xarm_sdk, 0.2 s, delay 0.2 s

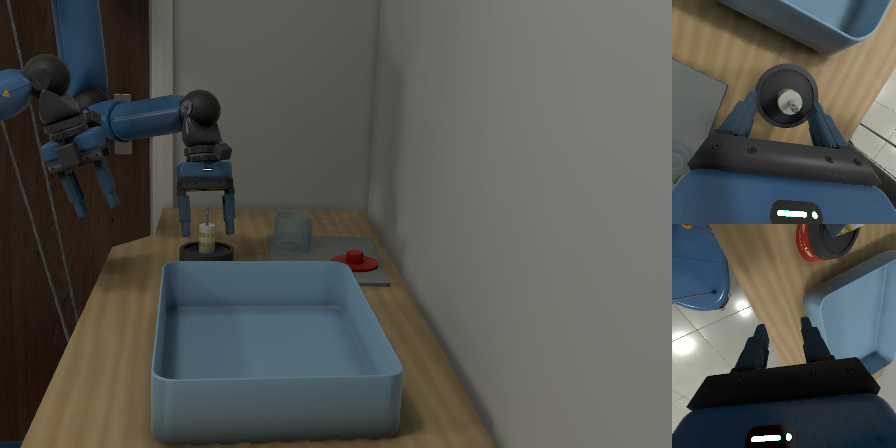R 349 -118 183, 32 12 -94, 90 27 34, 46. L 472 53 114, 21 -26 -94, -77 -64 0, 71. Base. Camera 1175 -1358 561, -30 92 -26, 95 32 5
right.set_servo_cartesian([349.0, -117.5, 183.1, 160.0, -1.3, 107.2])
right.set_gripper_position(416)
left.set_servo_cartesian([472.0, 53.0, 114.0, 179.8, -19.6, -50.0])
left.set_gripper_position(645)
base.move(0.0, 0.0, 0.0)

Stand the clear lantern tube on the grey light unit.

right.set_servo_cartesian([348.6, -117.0, 183.4, 160.0, -1.2, 107.2])
left.set_servo_cartesian([467.7, 154.4, 122.8, 179.7, -19.1, -39.1])
left.set_gripper_position(850)
base.move(-0.2, 0.0, 0.0)
